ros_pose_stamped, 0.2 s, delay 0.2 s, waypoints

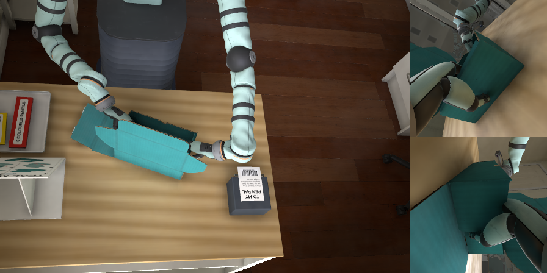R 536 -64 24, 67 1 -74, 29 92 28, 0, tips 10 34 103, 17 43 104, 7 44 106. L 603 147 28, 13 -36 -92, 32 90 -31, 4, tips 14 -31 103, 20 -46 104, 4 -48 104. Base. Camera 1066 -64 1221, -40 21 -89, 7 98 19
right_pose: {position: {x: 0.5361, y: -0.0638, z: 0.0238}, orientation: {x: 0.190, y: 0.914, z: 0.079, w: 0.350}}
right_gripper: {position: 0.0000}
right_thumb: {thumb_x: 0.0105, thumb_y: 0.0340, thumb_z: 0.1029}
right_index: {index_x: 0.0170, index_y: 0.0428, index_z: 0.1045}
right_middle: {middle_x: 0.0072, middle_y: 0.0437, middle_z: 0.1059}
left_pose: {position: {x: 0.6030, y: 0.1468, z: 0.0278}, orientation: {x: 0.149, y: 0.969, z: -0.173, w: 0.094}}
left_gripper: {position: 0.0042}
left_thumb: {thumb_x: 0.0142, thumb_y: -0.0306, thumb_z: 0.1034}
left_index: {index_x: 0.0196, index_y: -0.0463, index_z: 0.1041}
left_middle: {middle_x: 0.0035, middle_y: -0.0484, middle_z: 0.1038}
base: {forward: 0.0000, left: 0.0000, turn_left: 0.000}

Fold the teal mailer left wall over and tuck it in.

right_pose: {position: {x: 0.5369, y: -0.0640, z: 0.0164}, orientation: {x: 0.185, y: 0.911, z: 0.077, w: 0.361}}
right_thumb: {thumb_x: 0.0164, thumb_y: 0.0585, thumb_z: 0.0900}
right_index: {index_x: 0.0165, index_y: 0.0268, index_z: 0.0958}
right_middle: {middle_x: 0.0039, middle_y: 0.0321, middle_z: 0.0992}
left_pose: {position: {x: 0.6018, y: 0.1467, z: 0.0245}, orientation: {x: 0.173, y: 0.978, z: -0.084, w: 0.078}}
left_gripper: {position: 0.0000}
left_thumb: {thumb_x: 0.0168, thumb_y: -0.0587, thumb_z: 0.0895}
left_index: {index_x: 0.0162, index_y: -0.0292, index_z: 0.0954}
left_middle: {middle_x: 0.0041, middle_y: -0.0409, middle_z: 0.0993}
base: {forward: 0.0000, left: -0.0001, turn_left: 0.000}
